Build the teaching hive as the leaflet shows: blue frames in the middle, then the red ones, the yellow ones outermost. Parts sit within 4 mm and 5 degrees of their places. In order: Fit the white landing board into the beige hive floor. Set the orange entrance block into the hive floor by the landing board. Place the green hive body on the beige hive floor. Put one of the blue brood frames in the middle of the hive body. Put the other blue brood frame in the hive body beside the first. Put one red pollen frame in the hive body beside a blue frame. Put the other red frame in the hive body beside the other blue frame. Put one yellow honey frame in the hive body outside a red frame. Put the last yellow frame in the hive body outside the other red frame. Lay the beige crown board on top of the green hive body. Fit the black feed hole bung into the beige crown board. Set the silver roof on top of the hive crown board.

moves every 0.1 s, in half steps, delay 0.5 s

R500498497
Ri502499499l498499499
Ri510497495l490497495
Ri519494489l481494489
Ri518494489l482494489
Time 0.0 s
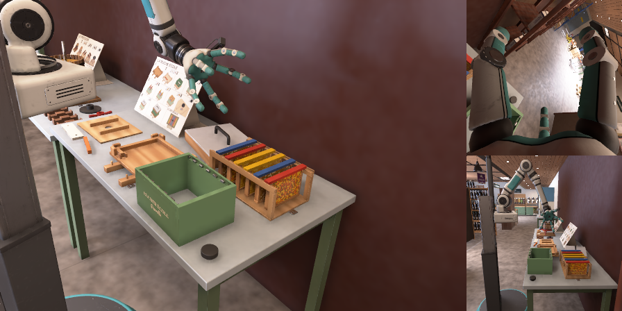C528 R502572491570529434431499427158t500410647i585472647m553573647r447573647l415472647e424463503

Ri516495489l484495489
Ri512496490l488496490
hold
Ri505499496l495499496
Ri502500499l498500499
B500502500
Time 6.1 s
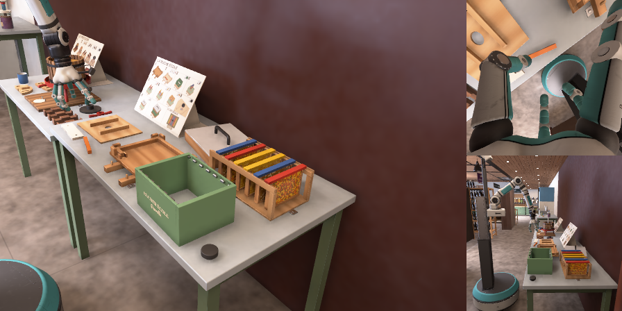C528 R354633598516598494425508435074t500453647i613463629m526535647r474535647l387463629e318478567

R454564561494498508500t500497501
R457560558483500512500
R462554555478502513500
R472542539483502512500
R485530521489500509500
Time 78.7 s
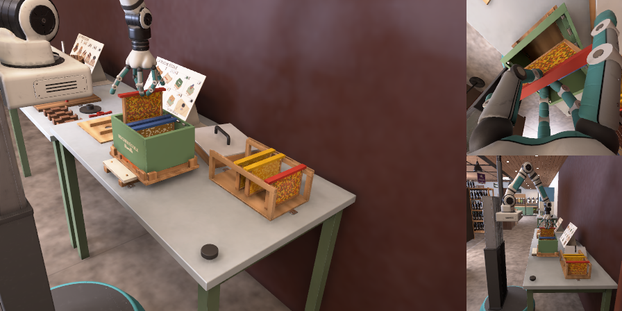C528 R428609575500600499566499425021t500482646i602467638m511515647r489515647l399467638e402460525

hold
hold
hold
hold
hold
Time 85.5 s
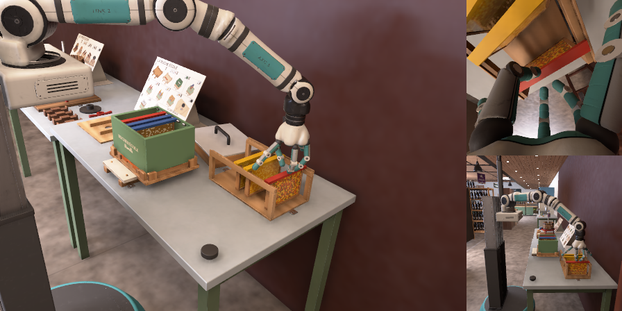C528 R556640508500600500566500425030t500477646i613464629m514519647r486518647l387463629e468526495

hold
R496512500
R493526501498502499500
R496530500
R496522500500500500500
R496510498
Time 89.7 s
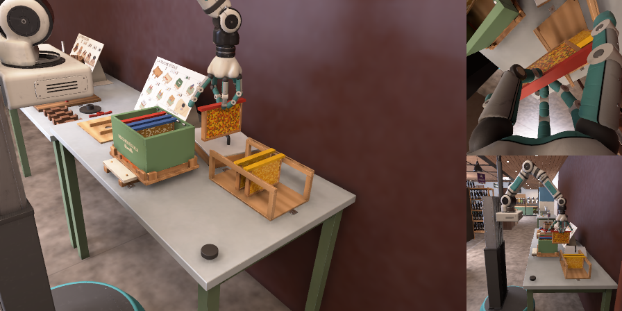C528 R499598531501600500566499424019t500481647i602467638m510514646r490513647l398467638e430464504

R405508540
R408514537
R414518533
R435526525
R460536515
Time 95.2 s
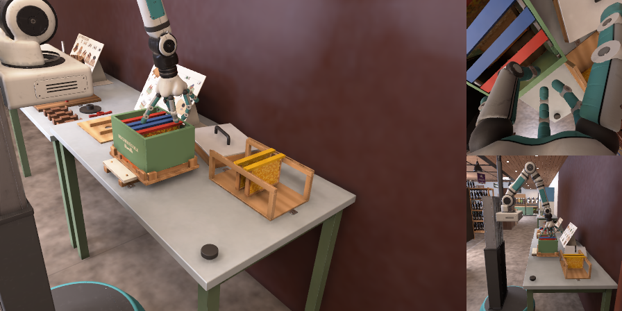C528 R464618549517598513562500422030t500476647i609464633m513518647r486518647l391465632e422464516

R593530479489500504500
R591538480485500513500
R588544481484498521500
R586546480484496526500
R584546480486496526500
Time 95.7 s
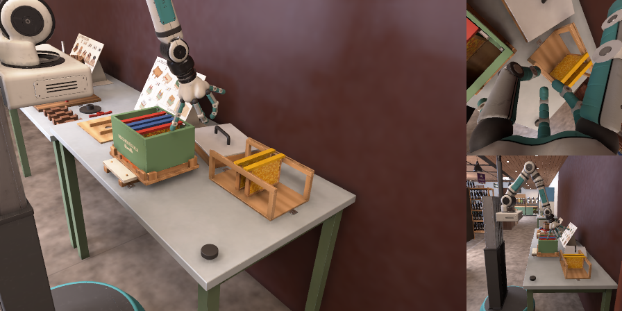C528 R490616544539589522559494419030t500477647i612463630m513518647r486518647l387463629e430466510

R578546483486496526500
R572544487487496527500
R556536488489496524500
R537524491492496516500
R520512496496498509500
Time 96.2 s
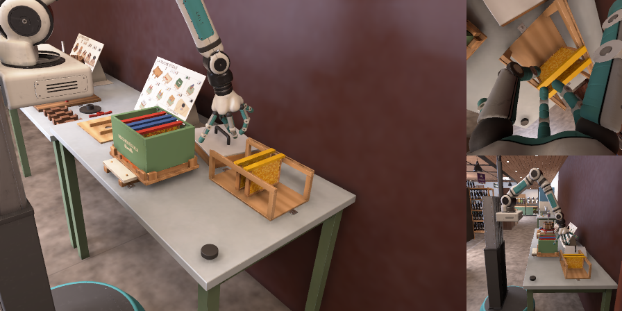C528 R514628539525596511561493421030t500477647i612463629m513518647r486518647l387463629e447482510

R507504499
R500498500500500500500
R498498499
hold
R498508499
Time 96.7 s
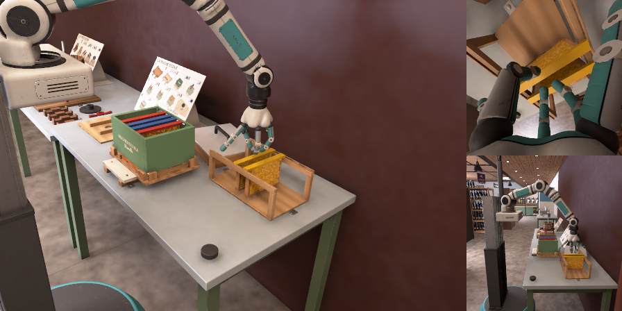C528 R531639535501600500565499424030t500477647i612463629m513518647r486518647l387463629e460506511

R497520501
R497528501501500498500
R499524502
R498516499
R498506499
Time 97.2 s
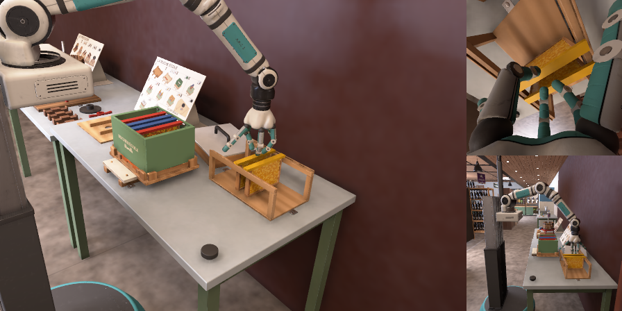C528 R532640535500600500566500424030t500477647i612463629m513518647r486518647l387463629e461508511

hold
Rt500503500m499499500r502498500
Rt500506500m497496500r504496500
Rr504495500
Rt500506500m497496500r504495500
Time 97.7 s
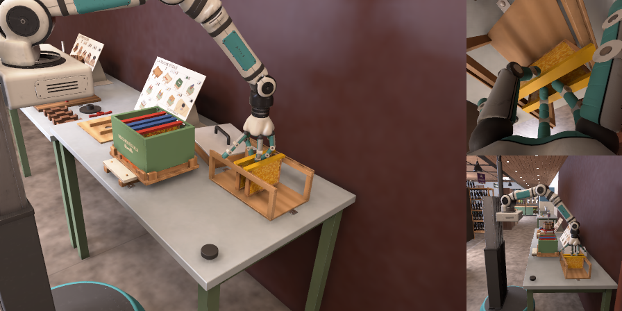C528 R532646535500600500566500424030t500477647i612463629m513518647r486518647l387463629e462512511

Rt500501499m497496499r504495499
Rt500503498m499498499r501497498
R498496499t500505497i498501502m498497498r502496497l502501502
R498478499i496501504m499498499r501497498l504501503
R498454499i495502504m500498499l505502504
R498430499l504501504
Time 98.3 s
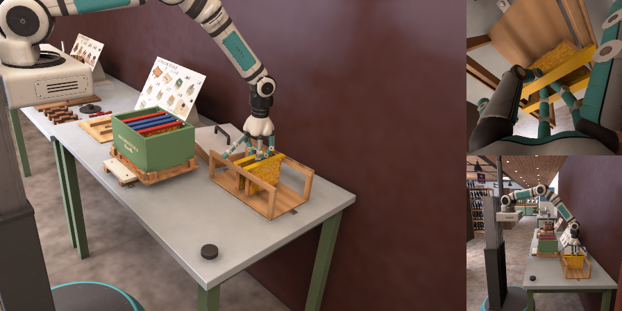C528 R532646535500600500566500424021t500482648i612463629m511515647r490515648l387463629e462513511

R496416498i497501502l506502505
R498410499
R498412499
R488426503
R474440508m500497499r500496498
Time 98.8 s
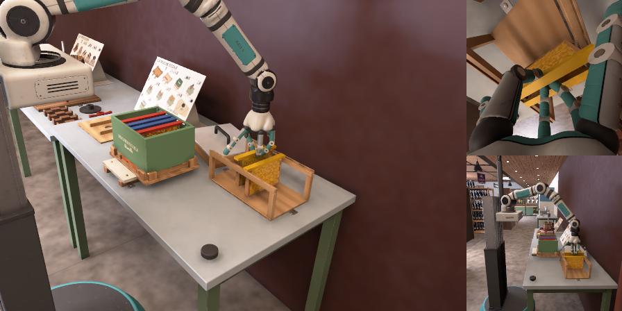C528 R532640535501600500566500425019t500482647i608465634m510515647r491514647l392465633e461509511

R450452519
R426458525
R411460530
R405460533
R404462535
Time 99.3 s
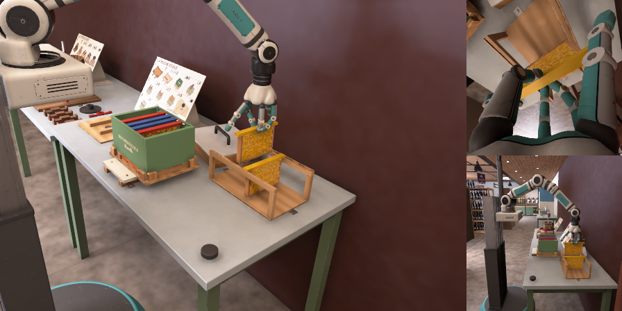C528 R531618536501600500566500424019t500482647i602467638m510515647r491514647l397466637e455493509

R405464533
R405464533
R404466535
R403468534
R403472534
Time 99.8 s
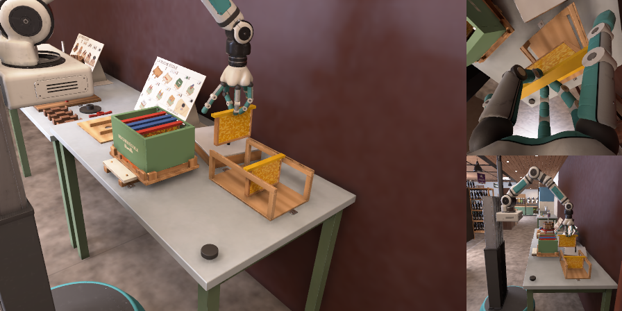C528 R509607544501600500566499424019t500482647i602467638m510514647r490514647l397466637e442477511

R404476537
R404480537m501497499r499496499l501501501
R403484539
R403488539
R402494541
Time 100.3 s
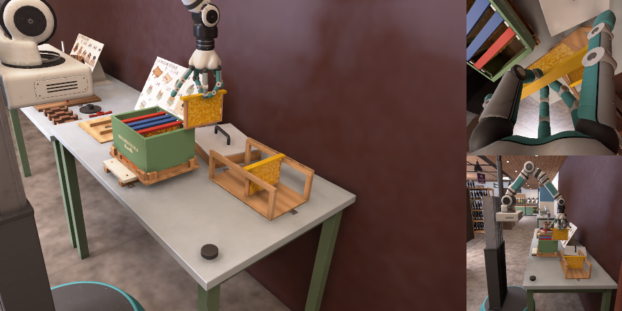C528 R483598554501600500566499424019t500482647i602467638m510514647r490514647l397466637e425464513

R404502541501500503500
R406510542l499499499
R406516542
R410518542
R416522538
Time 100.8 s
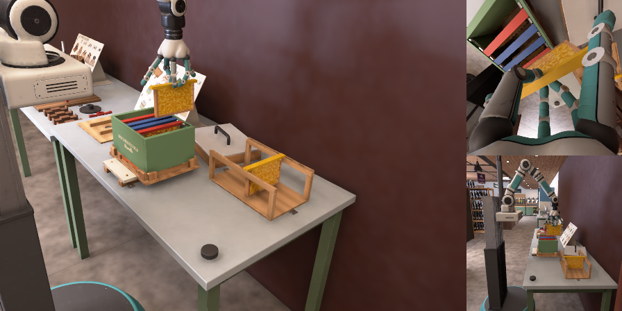C528 R456594566501600500566499424020t500482647i602467638m510514646r490514647l398467638e410457514

R435526527r500497499l501500500
R457534517
R481554507
R496572500
R501580498
